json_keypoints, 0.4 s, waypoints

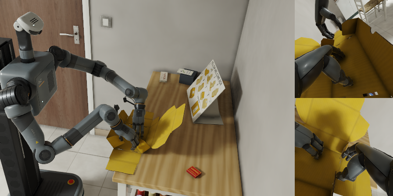R 569 -78 850, -8 26 -96, 97 -19 -13, 53, tips 17 12 124, 27 81 125, 6 81 124, -16 82 121. L 589 76 798, 1 -1 -100, -13 99 -1, 77, tips 16 1 124, 28 -93 125, 6 -93 124, -17 -95 121. Base. Camera 752 -1262 1870, -7 85 -53, 99 12 6
{"right": {"points": [578.6, -109.7, 965.1, 533.7, -71.2, 854.5, 604.5, -85.1, 844.9], "thumb": [17.2, 11.7, 123.7], "index": [26.6, 80.6, 125.0], "middle": [5.6, 81.5, 124.3], "ring": [-15.7, 82.1, 121.0]}, "left": {"points": [588.4, 77.1, 918.1, 583.2, 124.5, 797.7, 595.6, 28.0, 798.5], "thumb": [16.4, 0.7, 123.7], "index": [27.8, -93.4, 125.0], "middle": [5.6, -92.8, 124.0], "ring": [-16.9, -95.0, 121.0]}, "base": [0.0, 0.0, 0.000]}

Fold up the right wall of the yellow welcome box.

{"right": {"points": [551.4, -168.0, 985.4, 514.4, -140.2, 868.8, 587.8, -143.1, 867.9], "thumb": [16.6, 12.2, 123.7], "index": [26.2, 81.0, 124.2], "middle": [5.6, 81.6, 124.3], "ring": [-16.1, 82.1, 120.9]}, "left": {"points": [588.0, 77.4, 905.8, 580.9, 125.7, 786.0, 593.7, 29.7, 785.7], "thumb": [16.5, 0.0, 124.0], "index": [27.7, -93.0, 124.9], "middle": [5.6, -93.4, 124.8], "ring": [-17.0, -94.8, 121.0]}}
